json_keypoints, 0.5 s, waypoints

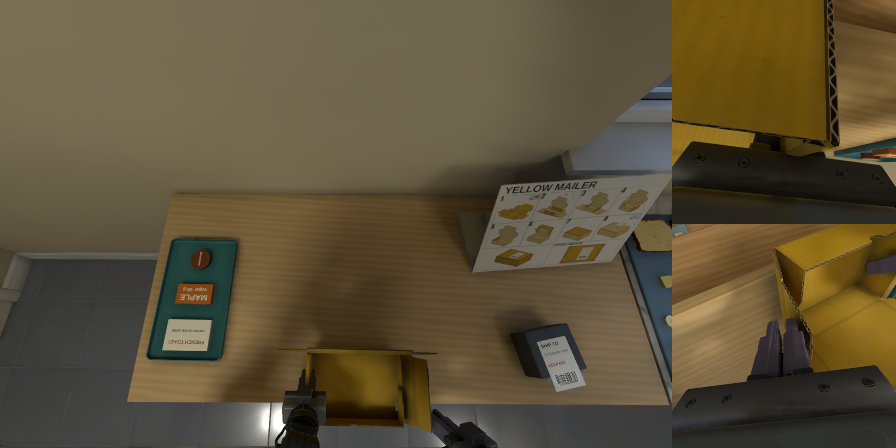R 67 -215 961, 41 42 -81, -6 90 44, 8. L 142 71 868, 58 -1 -82, 2 100 1, 13. Base. Head 0 69. Camera 216 0 1764, 36 0 -93, 0 -100 0
{"right": {"points": [18.0, -266.4, 1057.6, 67.7, -227.9, 954.5, 65.9, -203.1, 966.6]}, "left": {"points": [72.9, 71.4, 966.2, 142.7, 87.3, 868.5, 142.1, 54.2, 868.3]}, "base": [0.0, 0.0, 0.000], "head": [0.001, 1.200]}

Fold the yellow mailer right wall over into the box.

{"right": {"points": [87.8, -275.6, 1066.6, 118.5, -272.4, 942.9, 119.7, -192.3, 975.5]}, "left": {"points": [72.8, 71.6, 958.3, 146.6, 82.8, 863.5, 146.1, 58.6, 863.4]}, "base": [0.0, 0.1, 0.000], "head": [0.004, 1.200]}
